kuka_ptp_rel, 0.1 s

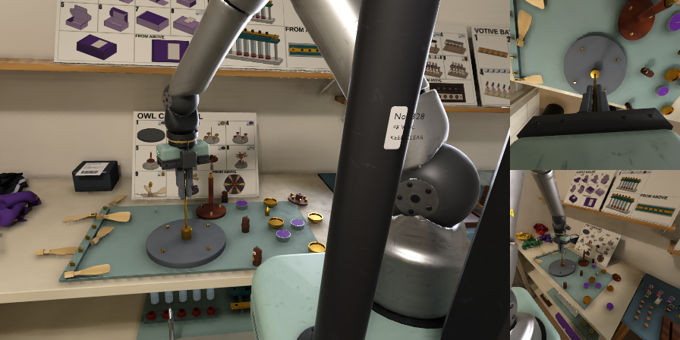R joints -42 33 0 107 1 40 20, 415 331 956, 0 0 -100, 36 -93 0, 6. Torso joints 580. Camera -304 291 1295, 92 -17 -36, -16 -99 4

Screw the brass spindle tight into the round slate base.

PTP_REL {A1 -2.29, A2 0.13, A3 -2.92, A4 0.00, A5 2.46, A6 0.11, A7 10.13}
GRIP(0.0)
